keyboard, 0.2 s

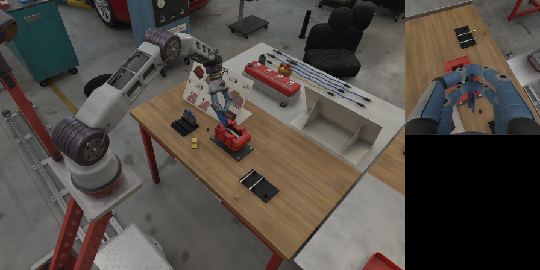R 99 904 993, 25 76 -60, -92 0 -38, 0, tips 18 -5 145, 18 4 145, -18 7 146, -18 -7 146. Base. Camera 1149, 0 74 67, 100 1 0

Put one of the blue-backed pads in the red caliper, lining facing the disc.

> d31 f7 s16 q12
